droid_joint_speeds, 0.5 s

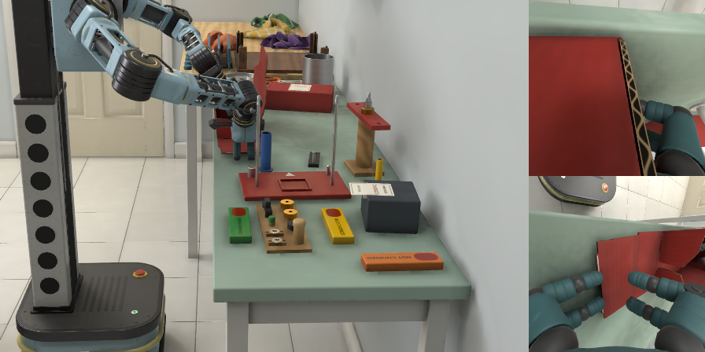R joints 53 62 -74 96 107 -57 -71, 453 -191 12, 0 60 -80, -1 80 60, 26, tips 18 -23 110, 19 20 108, -19 19 108, -19 -23 109. L joints 62 44 -93 118 26 -79 -5, 474 136 10, 56 9 -82, -4 100 7, 3, tips 19 7 108, 19 -12 105, -19 -12 107, -19 8 108. Torso joints 655. Base. Camera 328 -2090 644, 9 93 -35, 100 -9 2

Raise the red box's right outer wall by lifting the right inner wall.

[0.19, -0.05, -0.02, 0.20, -0.21, -0.12, 0.41, 0.91, 0.000, 0.008, 0.000, 0.000, -0.009, -0.001, 0.000, -0.009, -0.001, 0.000, 0.008, -0.001, 0.00, 0.00, 0.00, -0.01, 0.00, 0.00, 0.00, 1.00, 0.000, 0.000, 0.000, 0.000, 0.000, 0.000, 0.000, 0.000, 0.000, 0.000, 0.000, 0.000, 0.000, 0.000, 0.000, 0.000]
